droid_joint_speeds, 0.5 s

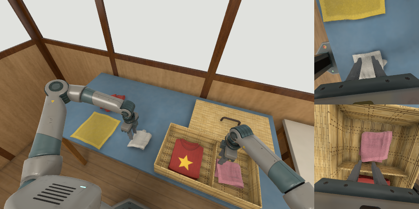R joints 116 61 -116 105 -79 84 -49, 566 -402 867, 0 0 -100, -100 0 0, 39. L joints 111 34 -112 117 101 -74 -11, 523 143 842, 0 0 -100, 100 1 0, 39. Torso joints 552. Base. Camera 117 -190 1658, 64 26 -72, 38 -92 1

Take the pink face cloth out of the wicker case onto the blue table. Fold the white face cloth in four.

[-0.01, 0.00, 0.00, 0.00, -0.01, -0.01, 0.00, 0.70, 0.00, 0.00, 0.00, 0.00, 0.00, 0.00, 0.00, 0.70, 0.000, 0.000, 0.000, 0.000]
